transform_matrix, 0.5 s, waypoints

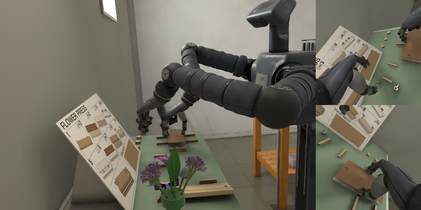R 475 -19 64, 3 1 -100, 100 2 3, 52, tips 15 14 124, 23 80 126, 6 82 125, -10 42 58, -22 41 52. L 548 205 149, 0 0 -100, -82 57 0, 69, tips 15 -5 124, 24 -89 125, 6 -89 126, -10 -40 66, -22 -39 59. Base. Camera 486 1042 423, 5 -98 -21, -100 -3 -8
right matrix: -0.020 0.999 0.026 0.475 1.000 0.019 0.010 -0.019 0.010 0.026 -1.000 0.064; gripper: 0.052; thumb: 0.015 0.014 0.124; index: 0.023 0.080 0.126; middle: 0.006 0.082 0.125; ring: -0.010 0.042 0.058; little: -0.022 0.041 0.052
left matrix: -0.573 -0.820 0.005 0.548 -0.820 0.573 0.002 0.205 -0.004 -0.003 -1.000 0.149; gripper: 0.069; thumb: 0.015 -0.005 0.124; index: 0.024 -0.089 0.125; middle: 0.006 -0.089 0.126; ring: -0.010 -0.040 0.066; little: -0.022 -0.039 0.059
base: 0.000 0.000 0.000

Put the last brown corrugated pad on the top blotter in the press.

right matrix: -0.020 0.999 0.027 0.476 1.000 0.020 0.010 -0.019 0.009 0.027 -1.000 0.049; gripper: 0.038; thumb: 0.016 0.020 0.124; index: 0.023 0.078 0.125; middle: 0.006 0.078 0.125; ring: -0.011 0.042 0.058
left matrix: -0.573 -0.819 0.004 0.548 -0.819 0.573 0.002 0.205 -0.004 -0.002 -1.000 0.149; thumb: 0.015 -0.004 0.124; little: -0.022 -0.039 0.060
